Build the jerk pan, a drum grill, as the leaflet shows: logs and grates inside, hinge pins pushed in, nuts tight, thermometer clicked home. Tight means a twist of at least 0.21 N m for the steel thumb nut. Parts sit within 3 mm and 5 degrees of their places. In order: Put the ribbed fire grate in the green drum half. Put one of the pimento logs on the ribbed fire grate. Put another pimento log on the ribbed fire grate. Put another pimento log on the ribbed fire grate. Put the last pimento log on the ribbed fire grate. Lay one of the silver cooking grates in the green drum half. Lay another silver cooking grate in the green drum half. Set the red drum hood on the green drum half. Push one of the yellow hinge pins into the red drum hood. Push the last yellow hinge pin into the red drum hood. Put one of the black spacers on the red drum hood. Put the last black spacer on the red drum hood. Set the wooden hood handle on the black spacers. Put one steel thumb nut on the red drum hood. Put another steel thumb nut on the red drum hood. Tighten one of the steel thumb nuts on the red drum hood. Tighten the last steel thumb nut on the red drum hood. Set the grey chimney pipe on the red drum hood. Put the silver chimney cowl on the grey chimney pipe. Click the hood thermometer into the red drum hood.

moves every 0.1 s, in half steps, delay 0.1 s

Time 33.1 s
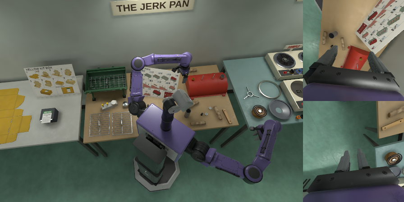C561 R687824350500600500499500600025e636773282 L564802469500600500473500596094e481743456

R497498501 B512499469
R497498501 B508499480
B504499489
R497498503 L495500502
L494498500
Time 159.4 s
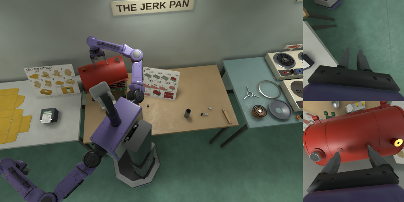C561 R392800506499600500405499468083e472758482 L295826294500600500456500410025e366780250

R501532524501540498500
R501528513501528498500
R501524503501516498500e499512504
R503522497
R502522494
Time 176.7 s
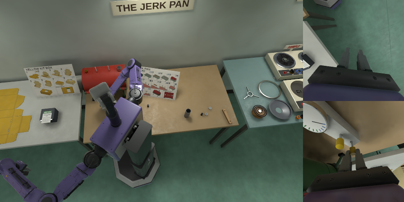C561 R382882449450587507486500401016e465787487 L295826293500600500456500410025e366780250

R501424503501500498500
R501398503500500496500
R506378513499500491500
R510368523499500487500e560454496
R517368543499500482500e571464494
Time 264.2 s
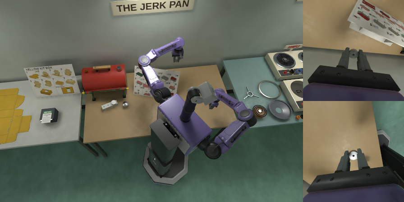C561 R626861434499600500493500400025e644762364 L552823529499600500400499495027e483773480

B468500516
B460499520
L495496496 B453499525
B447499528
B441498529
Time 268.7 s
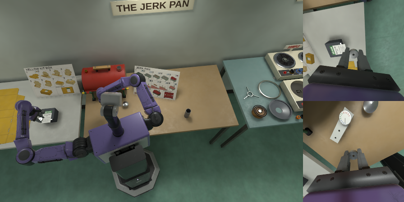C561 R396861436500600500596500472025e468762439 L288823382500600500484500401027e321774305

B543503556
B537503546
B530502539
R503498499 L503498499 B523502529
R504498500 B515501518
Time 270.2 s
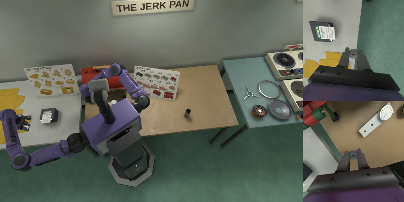C561 R370861441500600500599500490025e440762457 L273823369500600500502500400027e318773299

hold
R503488514500506500500 B500500500
R505472530500514500500
R512448556500526500500
R516430578500536500500
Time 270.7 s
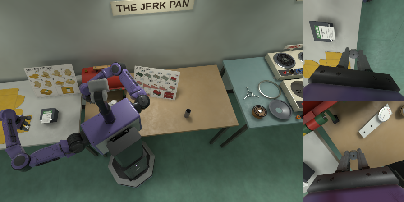C561 R371857445500600500599500484025e442760457 L272823369500600500502500400027e319773299

R520416594500544500500
R523408604500546500500
R527404606500548500500e555462513
R530404607500548500500e554464511
R535404605501550498500e550468509
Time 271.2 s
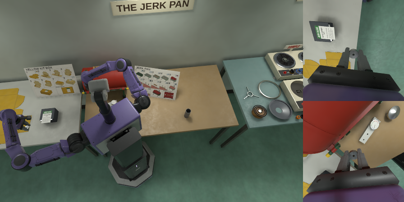C561 R375840464500600500589500454025e453751460 L273823369500600500502500400027e319773299

R540404604501550498500
R543404601501550498500
R548406601500550500500
R553406599500550500500
R555406598500548500500
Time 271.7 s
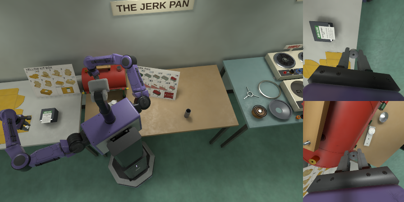C561 R384821485500600500568500426025e462745460 L273823369500600500502500400027e319773299

R561408596500548500500
R563410594500548500500
R567414590500550500500
R567424585500550500500e524492499
R560452571501548498500e518500503
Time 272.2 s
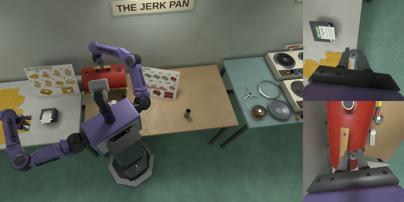C561 R397803503499600500539500408025e469741459 L273823369500600500502500400027e319773299

R546484557501546498500
R529516535501536498500
R516534519500526500500
R506538507
R503534503
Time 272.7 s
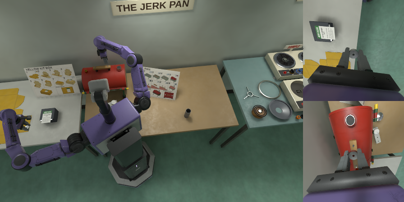C561 R403804511500600500516500401025e471742461 L273823369500600500502500400027e319773299

R500524500
hold
hold
hold
hold
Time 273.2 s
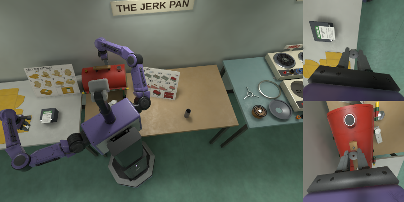C561 R403807511500600500516500401025e471743461 L273823369500600500502500400027e319773299

R503508499
R503518499
R503526499
R503530499
R500528500
R501526498
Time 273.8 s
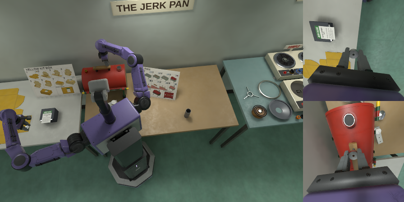C561 R404812511500600500516500401025e471744462 L273823369500600500502500400027e319773299

R500524500
R500522500
R502520501
R500518500
hold
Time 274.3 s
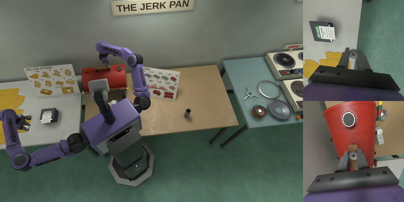C561 R404816511500600500516500401025e471745463 L273823369500600500502500400027e319773299

R501508498
hold
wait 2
R500504500500518500500
R500504500500542500500
R500504500500574500500
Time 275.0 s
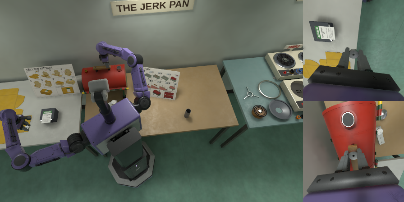C561 R404817511500600500509500400025e470745462 L273823369500600500502500400027e319773299

R500506500500600500500e482484486
R500506500498620499500
R500504500498632499500
R500504500498638499500
R500504500500640500500
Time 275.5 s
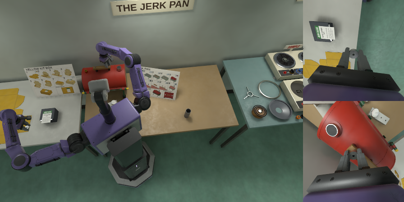C561 R404817511500600500436500423025e466741458 L273823369500600500502500400027e319773299

R500504500500640500500
R500504500500640500500e467484474
R500504500498636499500
R500504500498630499500
R500504500500610500500
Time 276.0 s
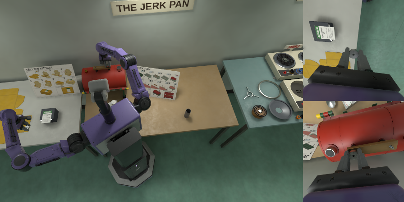C561 R404817511500600500400500506025e459737453 L273823369500600500502500400027e319773299

R500504500500586500500
R500504500500554500500
hold
hold
hold
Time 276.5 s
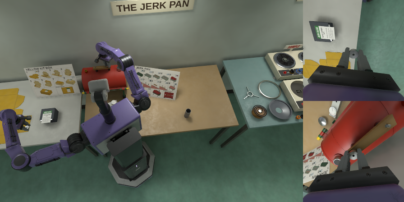C561 R404817511500600500410500543025e456736450 L273823369500600500502500400027e319773299

hold
R500504500500502500513
hold
hold
hold
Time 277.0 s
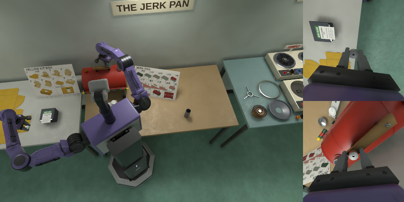C561 R404817511500600500410500544038e456736450 L273823369500600500502500400027e319773299

R500500500500496500500
R501500498500480500500
R500500500500458500500
R502500501500426500500
R502500501500398500500
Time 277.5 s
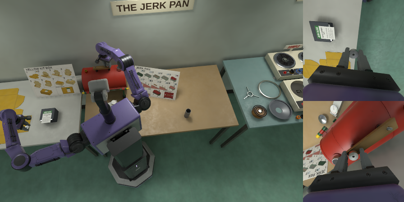C561 R404818511500600500404500527038e457736451 L273823369500600500502500400027e319773299

R502500501500376500500
R500500500500366500500e539518533
R500500500500360500500
R500498500500358500500
R502500501500358500500
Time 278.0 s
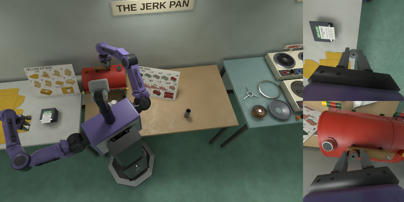C561 R404818511500600500419500441038e464740457 L273823369500600500502500400027e319773299

R502498501500356500500
R500500500500358500500
R500500500500356500500e529530529
R500500500500358500500
R502500501500358500500
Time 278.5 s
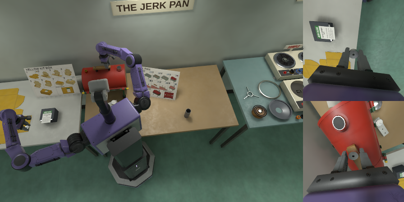C561 R404817511500600500504500400038e470745462 L273823369500600500502500400027e319773299

R502500501500358500500
R500500500500356500500e523534524
R500500500500356500500
R500500500500356500500
R502500501500358500500
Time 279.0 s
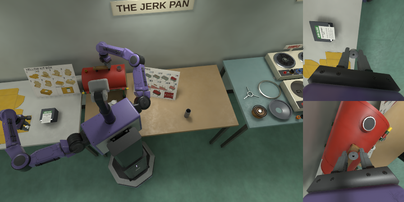C561 R404817511500600500586500449038e474751467 L273823369500600500502500400027e319773299

R500500500500358500500e517536517
R500500500500358500500
R500500500500358500500
R502500501500358500500
R500500500499358502500
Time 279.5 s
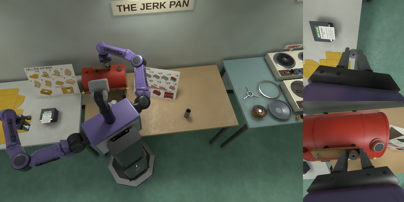C561 R404817511501600500590499543038e477758470 L273823369500600500502500400027e319773299

R500500500499360502500e510534513
R500500500499368502500
R500500500500388500500
R502500501500414500500
R500500500500446500500
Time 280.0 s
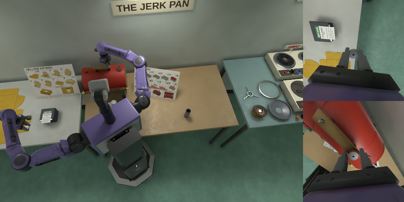C561 R404817511500600500527500596038e478763472 L273823369500600500502500400027e319773299

hold
hold
hold
hold
R501500498500500500462
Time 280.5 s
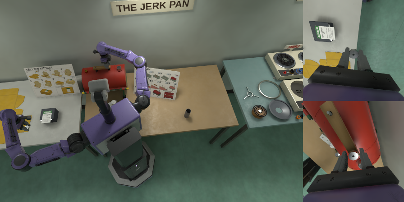C561 R404817511500600500515500599038e478764472 L273823369500600500502500400027e319773299

hold
hold
hold
R500500500500510500500
R500500500500530500500
R500500500500558500500e499492497
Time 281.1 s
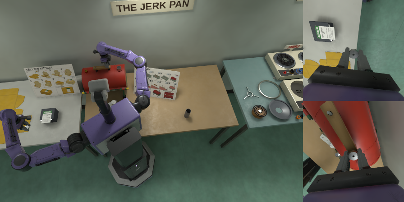C561 R404818511500600500517500598027e478763472 L273823369500600500502500400027e318773299

R500500500500588500500
R500500500500614500500
R501500498500630500500
R501500498500638500500e494470489
R501500498500642500500
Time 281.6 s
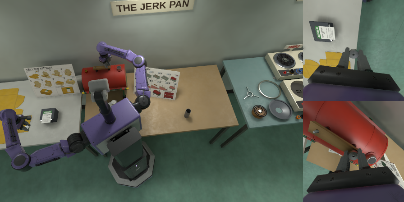C561 R404818511500600500575500567027e477759471 L273823369500600500502500400027e319773299

R501500498500642500500
R501500498500644500500
R501500498500644500500e486470486
R501500498500644500500
R501500498500642500500
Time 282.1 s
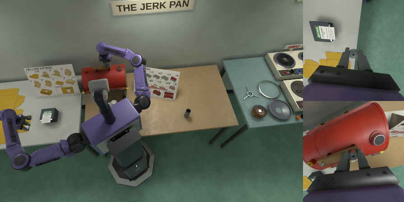C561 R404818511500600500597500475027e475752468 L273823369500600500502500400027e318773299

R501500498498642499500
R501500498498642499500e480470481
R501500498498644499500
R501500498500644500500
R500498500500644500500
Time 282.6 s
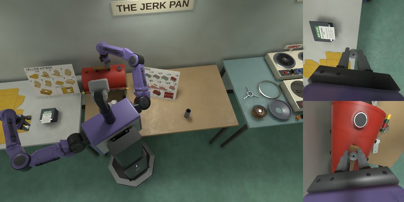C561 R404818511500600500533500405027e471746463 L273823369500600500502500400027e319773299

R500498500498644499500e473474476
R500498500498644499500
R500498500498642499500
R500498500500642500500
R500498500500642500500
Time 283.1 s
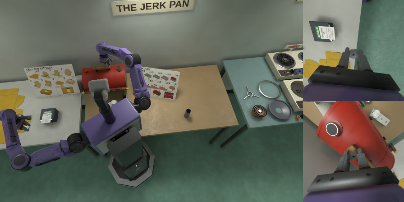C561 R404818511500600500439500421027e465740458 L273823369500600500502500400027e319773299

R500498500500644500500e468482472
R500498500500642500500
R500498500500638500500
R500498500500622500500
R500498500500600500500
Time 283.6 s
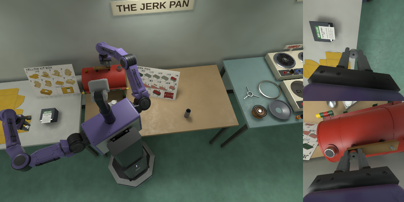C561 R404818511500600500400500506027e459737452 L273823369500600500502500400027e319773299

R500498500500570500500
R500498500500540500500
hold
hold
hold
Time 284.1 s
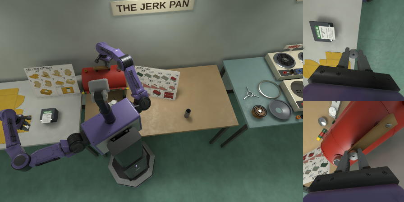C561 R404818511500600500410500544027e456736450 L273823369500600500502500400027e319773299

hold
R500498500500500500511
hold
hold
hold
R503502499500488500500
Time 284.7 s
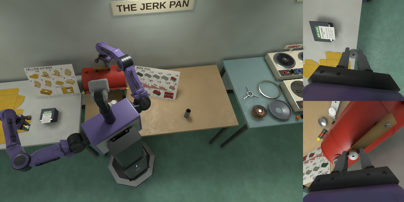C561 R404817511500600500410500544038e456736450 L273823369500600500502500400027e319773299

R503502499500470500500
R502500501500442500500
R500500500500412500500
R500500500500386500500
R500500500500370500500e537514532
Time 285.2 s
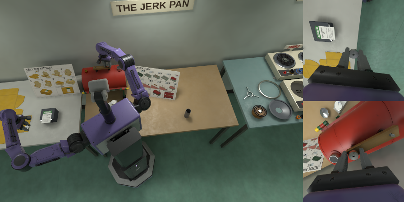C561 R404818511500600500400500504038e459737453 L273823369500600500502500400027e319773299

R502500501500362500500
R502498501500360500500
R502500501500358500500
R500500500500358500500
R500500500500356500500e533528531
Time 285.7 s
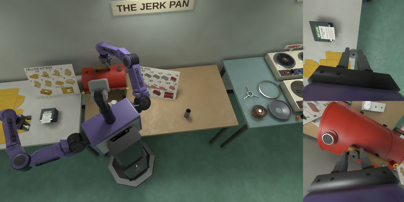C561 R404817511500600500440500420038e466741459 L273823369500600500502500400027e319773299

R500500500500356500500
R500498500500358500500
R502500501500358500500
R500500500500358500500
R500500500500356500500e524536525
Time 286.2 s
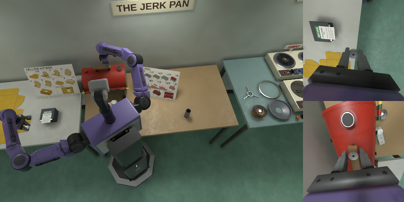C561 R404818511500600500533500406038e471746464 L273823369500600500502500400027e319773299

R500500500500356500500
R502500501500358500500
R502500501500358500500
R500500500500358500500
R500500500500356500500e515534517
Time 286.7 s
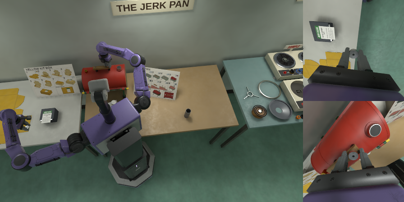C561 R404817511500600500597500476038e475753468 L273823369500600500502500400027e319773299

R500500500500356500500
R500500500500356500500
R500500500500358500500e511536515
R500500500500360500500
R502500501500364500500
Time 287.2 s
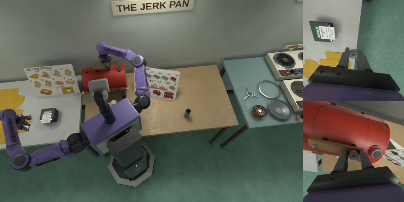C561 R404818511500600500574499567038e478760471 L273823369500600500502500400027e319773299

R500500500500378500500
R502500501500400500500
R501500498500430500500
R500500500500460500500
hold
